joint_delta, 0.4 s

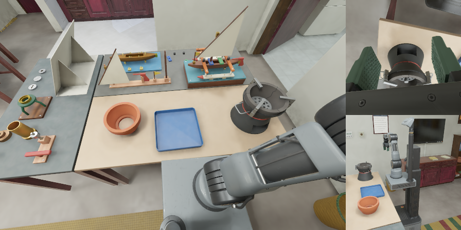R joints 87 12 89 0 78 -111, 84 -446 365, 0 0 -100, -41 91 0, 70. Torso joints 483. Base. Head -5 57. Camera 10 151 739, 54 -4 -84, -8 -100 -1

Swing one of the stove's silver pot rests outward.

R375563457502478467500 B500500500
